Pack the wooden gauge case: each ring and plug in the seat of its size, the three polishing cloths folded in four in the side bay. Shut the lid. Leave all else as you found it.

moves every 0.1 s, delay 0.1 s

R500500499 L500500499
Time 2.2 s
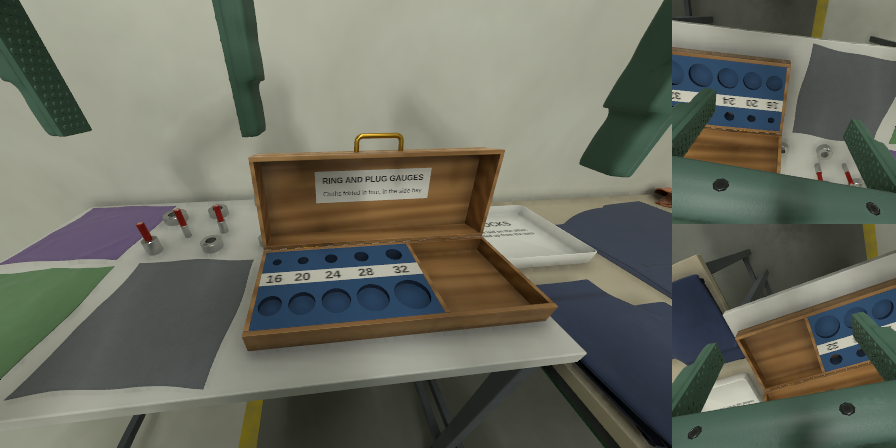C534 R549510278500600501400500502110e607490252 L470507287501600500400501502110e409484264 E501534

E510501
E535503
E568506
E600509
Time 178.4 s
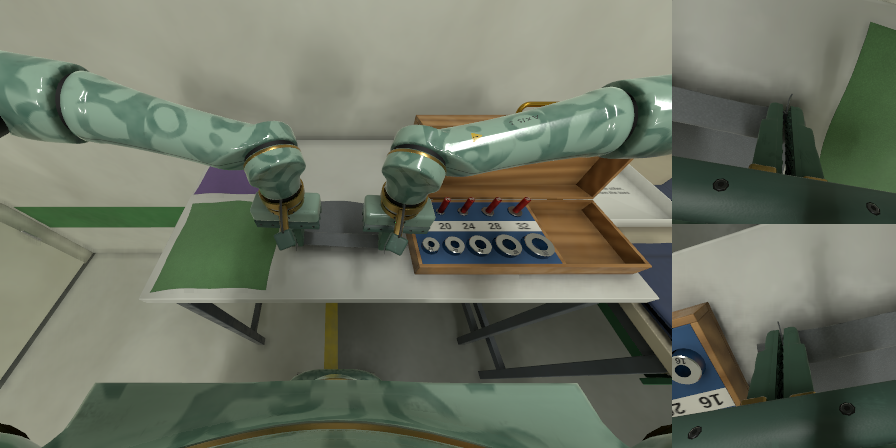C554 R523602309499600500400499504003e592526300 L478602311502600500400502505004e410522301 E500554

hold
hold
hold
R500502502 L501502502500500502500
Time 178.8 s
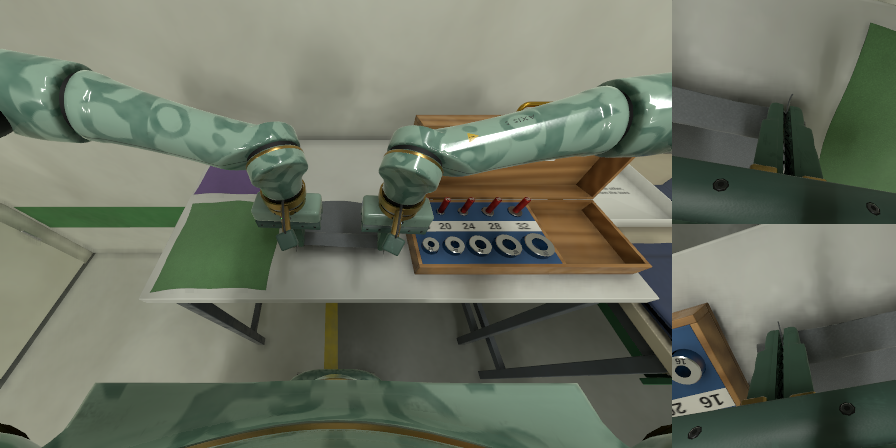C554 R523602309499600500400499505003e592526300 L478602311501600500400501505004e410522301 E500554

R499503505499501498500 L502503505500499503500
R499503510497501498500 L502503510498499502500
R500503514495500500500 L501503514495500501500
R501503517494500500500 L501503516494500501500
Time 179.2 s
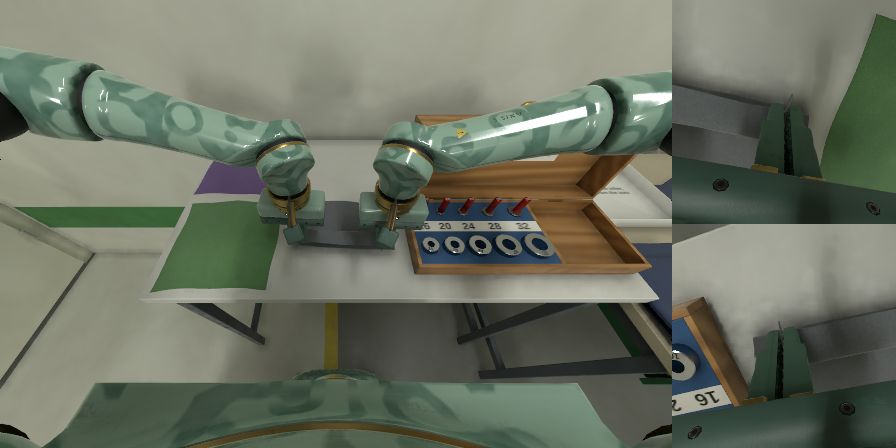C554 R523603313501600496400501505003e590527301 L479603315499600496400499505003e413523303 E500554

R501503518494500500500 L501503517494500501500
R501503517494500500500 L501503517494500501500
R501503517494500501500 L501503517494500500500
R501503517494500501500 L501503517494500500500
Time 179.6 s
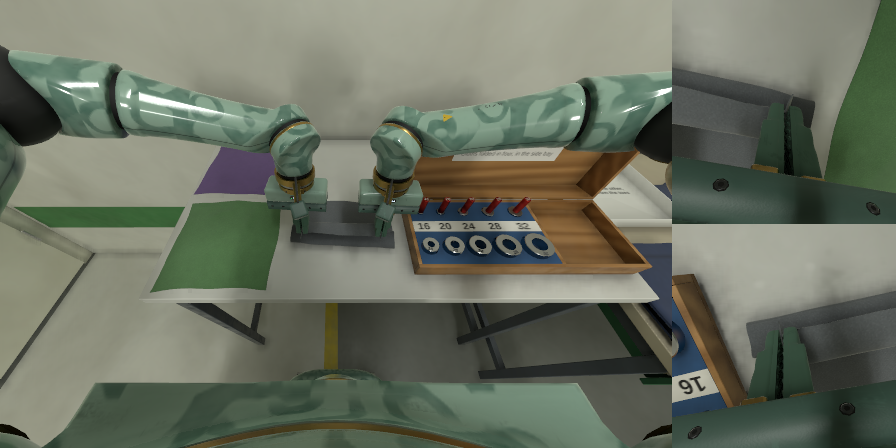C554 R523604321500599486400501505003e587529302 L479604322498599487400499505003e417525304 E500554

R501504517494500500500 L501504517494500501500
R501505517494500500500 L500505517494500501500
R501505517494500500500 L500505517494500500500
R501506517494500500500 L501505517494500500500
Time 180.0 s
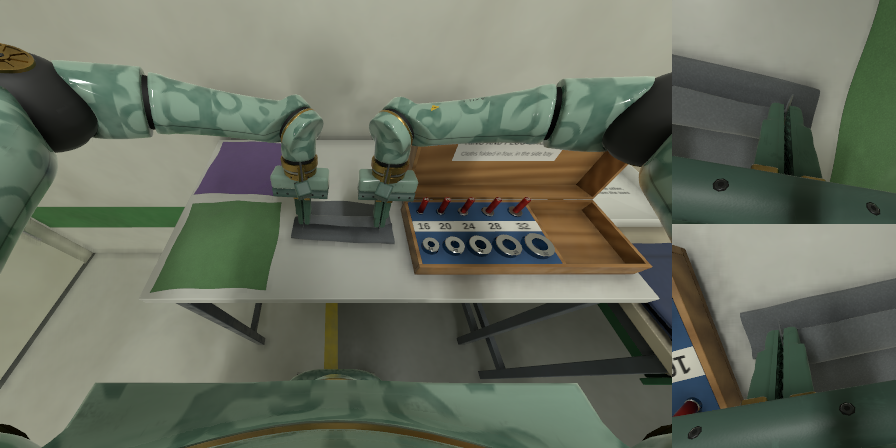C554 R524606328499597476400501505003e582531304 L480606330498597477400499505003e423529306 E500554

R501506516494500500500 L501506516494500501500
R501506516494500500500 L501506516494500501500
R501506515495500500500 L500506515494500501500
R501505513495501500500 L500505513495500501500
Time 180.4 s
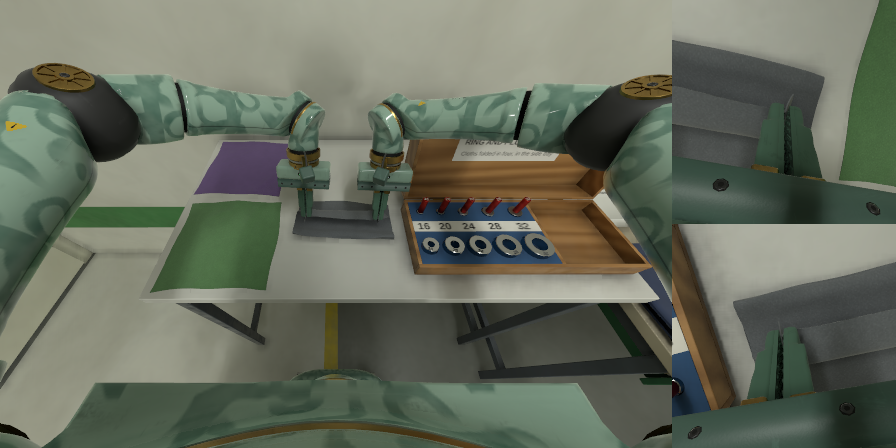C554 R524609335499595467400501505003e575535306 L480609337497595467400499505003e432533307 E500554

R501504511496501500500 L500505510496500501500
R501504508497500500500 L500503507498500500500
R501502505 L500501504
R500501502
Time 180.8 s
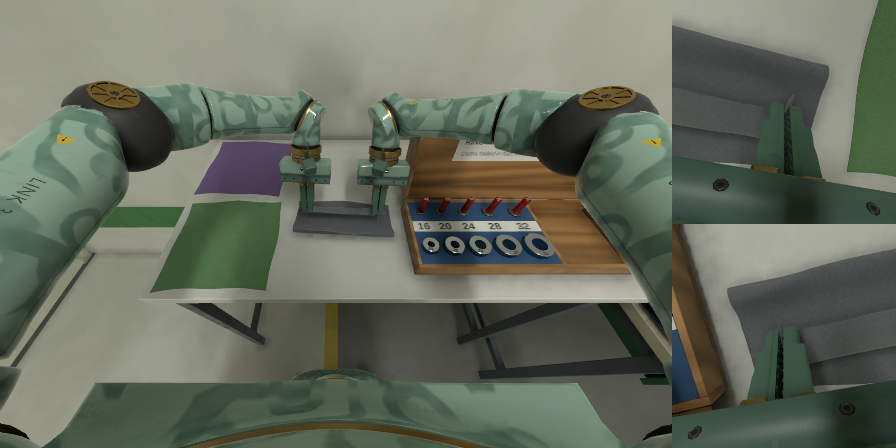C554 R524611339498593463400501506003e570537307 L480610340497593463400499505003e438536308 E500554

R500500500500500500500
hold
hold
hold
hold
